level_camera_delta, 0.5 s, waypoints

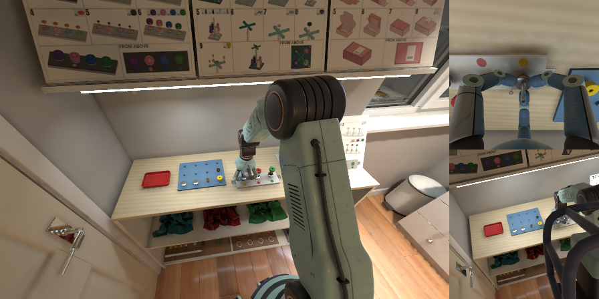R 95 635 497, 0 100 1, -93 0 37, 22, tips 0 -21 133, 16 9 132, -15 9 132. Base. Head -25 42. Camera 666, 0 67 74, 100 0 0

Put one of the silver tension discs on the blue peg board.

R493437506500500500485t500503499i496498497m504498498 B500500500
